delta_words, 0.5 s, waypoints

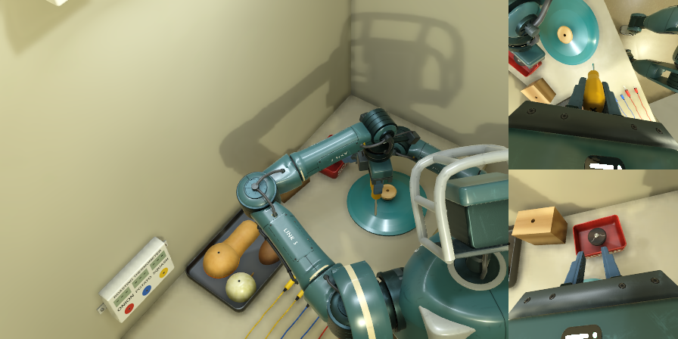R 100 1467 1181, -57 70 42, 60 1 80, 30. L 144 1311 959, 0 100 0, 8 0 -100, 27. Base. Camera 1552, -9 78 61, 99 11 0

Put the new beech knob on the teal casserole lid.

R left 27 down 13 away 30 cw 4 L right 0 tipaway 0 close 27
